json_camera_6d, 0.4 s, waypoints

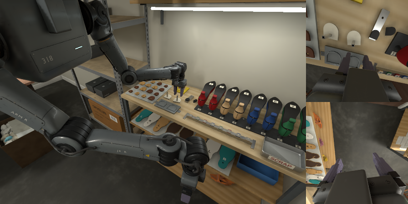R 132 314 553, 4 81 59, -36 56 -75, 94. L 191 -62 1097, 4 81 58, 84 28 -45, 40. Base. Camera 699, -4 -81 -59
{"right": {"position": [0.132, 0.314, 0.553], "rotation": [0.931, 0.185, -0.315, -0.363, 0.559, -0.745], "gripper": 0.094}, "left": {"position": [0.191, -0.062, 1.097], "rotation": [0.534, -0.512, 0.673, 0.845, 0.285, -0.453], "gripper": 0.040}, "base": [0.000, 0.000, 0.000]}

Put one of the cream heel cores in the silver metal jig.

{"right": {"position": [0.132, 0.314, 0.552], "rotation": [0.931, 0.185, -0.315, -0.364, 0.559, -0.745], "gripper": 0.094}, "left": {"position": [0.189, -0.074, 1.126], "rotation": [0.398, -0.551, 0.733, 0.917, 0.209, -0.341], "gripper": 0.040}, "base": [0.000, 0.000, 0.000]}
